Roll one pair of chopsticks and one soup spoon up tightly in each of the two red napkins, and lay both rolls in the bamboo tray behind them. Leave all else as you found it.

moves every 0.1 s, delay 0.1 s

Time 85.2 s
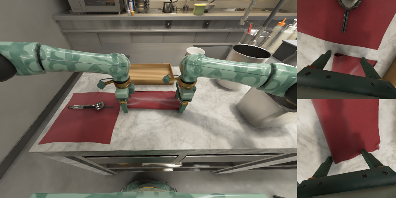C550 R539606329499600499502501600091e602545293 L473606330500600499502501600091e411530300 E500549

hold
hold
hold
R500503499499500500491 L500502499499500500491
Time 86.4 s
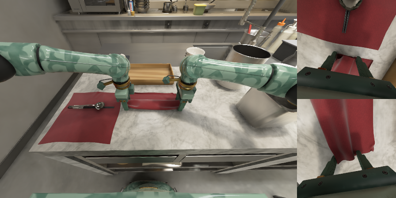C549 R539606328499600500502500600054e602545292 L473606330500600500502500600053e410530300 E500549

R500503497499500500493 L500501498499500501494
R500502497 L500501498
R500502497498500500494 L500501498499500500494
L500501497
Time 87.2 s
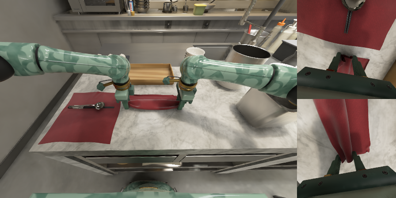C549 R539606327499600501502499600030e603545292 L473606329500600501502499600030e410530300 E500549

R500503497499500500493 L499501498499500500494
L500502497
R501503497499500500495 L500502497500500500494
hold
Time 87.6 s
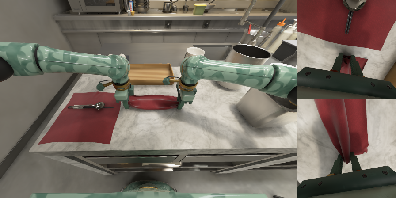C549 R538606327499600500502500600019e603545292 L473606328500600500502500600019e410530300 E500549

R500503497499500500493 L499501498499500501494
L499501498
R500503498499500500496 L500502498499500500496
R500503497 L500502498
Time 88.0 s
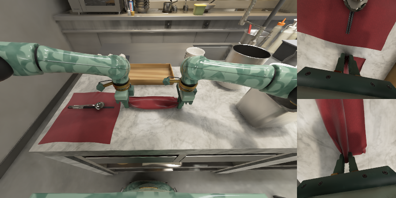C549 R538606326499600500502500600009e603545292 L473606328500600500502500600010e410529300 E500549

R501503497499500500497 L500502497500500500497
R501503497
L499501498
R500502498
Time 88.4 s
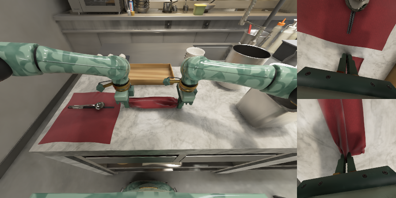C549 R539606325499600500502500600006e603545292 L473606327500600500502500600005e410529300 E500549

R500501499 L499500499499500500497
hold
R501501499
L500500499500500501500
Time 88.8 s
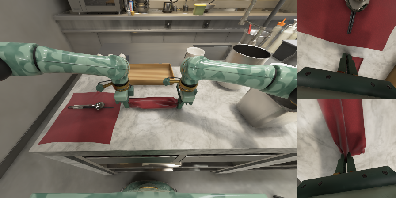C549 R538606325499600500502500600006e603545292 L473606327500600499502501600004e409529300 E500549

hold
L500500499500500500508
hold
R500500499 L499499500
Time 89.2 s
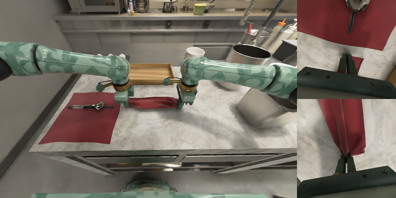C549 R538606325499600500502500600006e603545291 L473606327500600499502501600005e410529300 E500549

R500496499 L500495500
R501490500500500499500 L500489500
R501485500 L500485499
R500482500 L500482499
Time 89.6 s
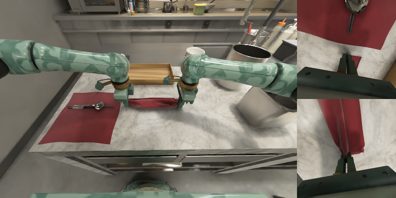C550 R539603325500600499502501600006e603544291 L473603327500600499502501600005e409528299 E500549

R500477499 L500477499
R500471500 L500471500
R500468500 L500469500
R500470499 L500471499
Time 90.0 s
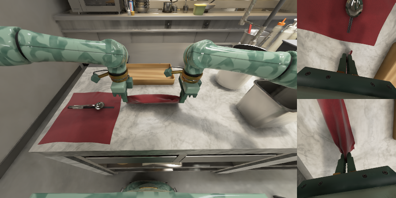C550 R539591325500600500502500600006e603535292 L473591327500600500502500600005e409521297 E500549

R500481499 L500481499
hold
R500500500
hold
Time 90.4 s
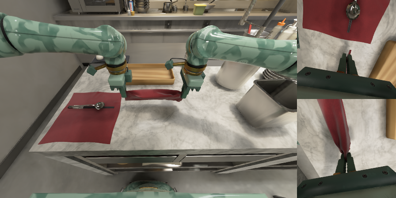C550 R539586325500600500502501600005e603532291 L473587327500600499502501600005e409518297 E500549

hold
hold
L499499499
hold
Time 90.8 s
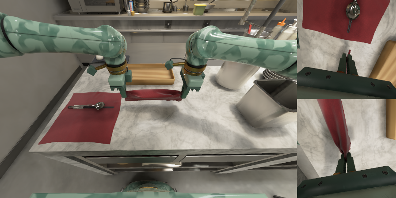C550 R539587325500600499502501600005e603532291 L473587327500600499502501600005e409518297 E500549

hold
hold
hold
hold
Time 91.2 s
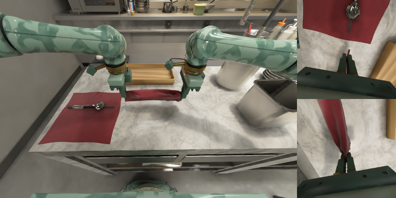C550 R539587325500600499502501600005e603532291 L473586327500600499502501600005e408518297 E500549

hold
hold
hold
R495500523504500500500 L495500522504500500500
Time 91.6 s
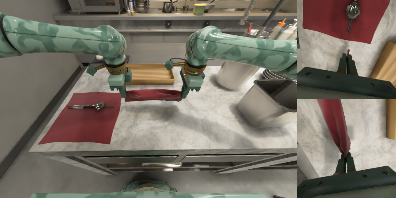C550 R539587325500600499502501600005e603532291 L473587327500600499502501600005e408518297 E500549

R490500546508500500500 L489499544509500500500
R487500557510499500500 L486500556511499500500
R487499557512499500500 L486500557512499500500
R488500555512499500500 L487499555512499500500
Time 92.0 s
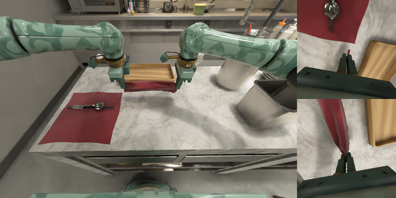C550 R535587343500600509501491600005e596534296 L469587344500599510501490599005e410521298 E500549

R489500555512500500500 L487500553512499500500e509509506
R492505551512500500500 L490505549511499500500
R495509546512500500500 L494510544511500500500
R499512542512500500500 L498512540511500501500
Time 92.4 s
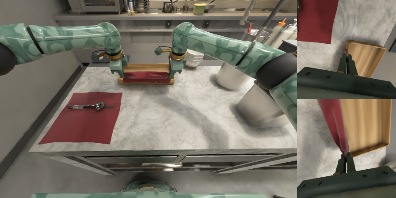C550 R530588365500597524500476597005e584539301 L465588366500597525500475597005e414526300 E500549

R500513539511500500500 L499513538511500501500
R500514535510500500500 L499514534510500500500
R500513531509500499500 L499513530508500500500
R501511526507500499500 L499511525507500500500
